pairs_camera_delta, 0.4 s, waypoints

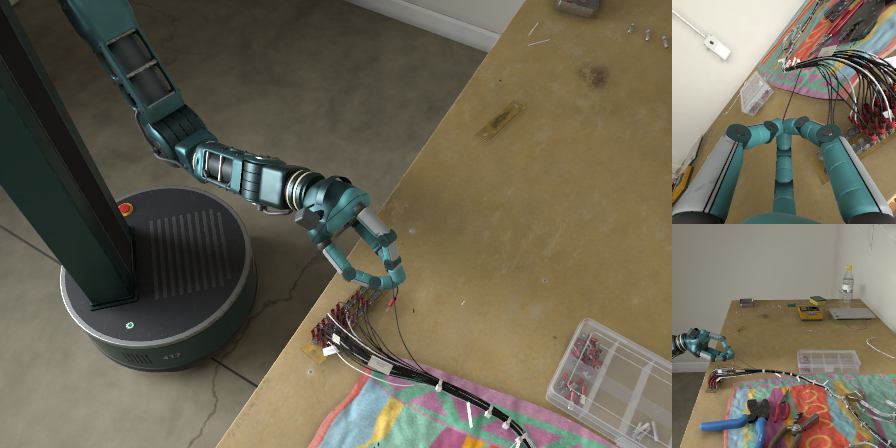R 76 70 757, 66 73 -14, -39 51 77, 0, tips 0 -6 151, 6 3 150, -6 3 151. Camera 731, 0 -57 -82

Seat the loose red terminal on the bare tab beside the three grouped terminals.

position x=+0 y=+1 z=+13 rotation rx=+0.7 ry=+0.1 rz=+0.3 grip=+5 thumb thumb_x=+0 thumb_y=+13 thumb_z=-8 index index_x=-16 index_y=-9 index_z=-11 middle middle_x=+17 middle_y=-10 middle_z=-12
